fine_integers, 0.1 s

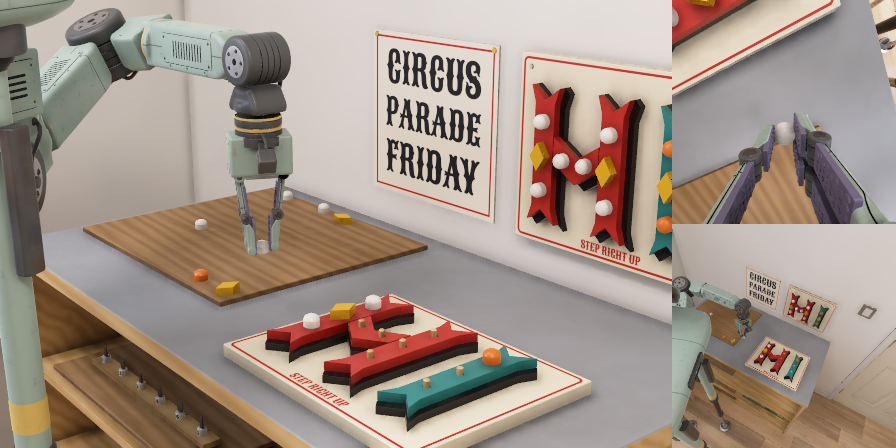R 438 -275 110, 0 1 -100, -60 80 0, 19. Base. Camera -750 -963 556, 86 42 -30, 43 -90 -1
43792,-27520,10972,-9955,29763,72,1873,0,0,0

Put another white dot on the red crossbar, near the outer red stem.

41566,-32903,10972,-11504,29213,-61,989,-12,-2,0
